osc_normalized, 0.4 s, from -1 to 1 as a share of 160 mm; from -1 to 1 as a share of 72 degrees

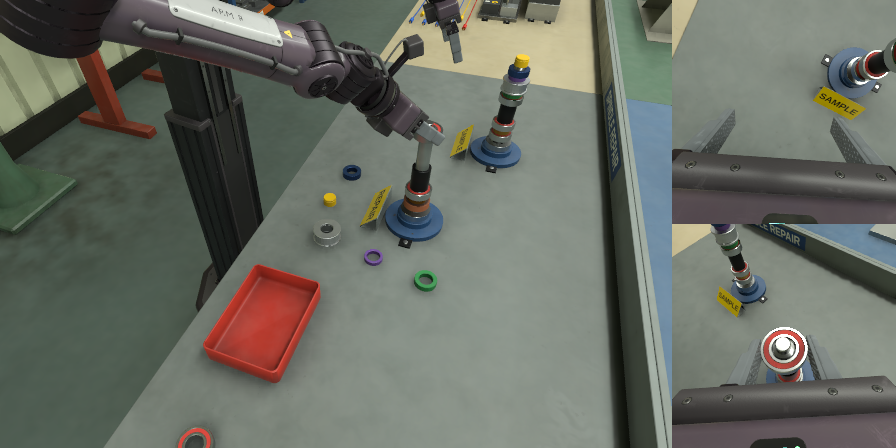R 465 -42 1047, 45 61 -65, 80 -60 -1, 50. L 380 364 1021, 30 17 -94, 50 -87 0, 110. Base. Camera 648 -691 1477, -35 61 -71, 88 48 -1

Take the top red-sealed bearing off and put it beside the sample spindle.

[-0.002, 0.000, 0.139, -0.003, -0.001, 0.001, 0.28, -0.001, 0.001, 0.000, 0.000, 0.000, 0.000, -1.00, 0.000, 0.000, 0.000]
